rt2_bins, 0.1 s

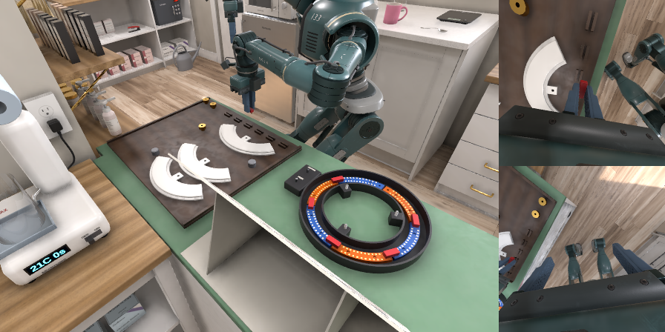R 416 -28 233, 0 0 -100, 0 -100 0, 110. L 373 272 83, 0 -1 -100, -76 -65 1, 12. Base. Camera 381 1133 559, 1 -76 -65, -100 4 -5

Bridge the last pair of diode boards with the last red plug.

0 128 128 128 128 128 128 0 113 143 128 128 128 128 255 128 128 128
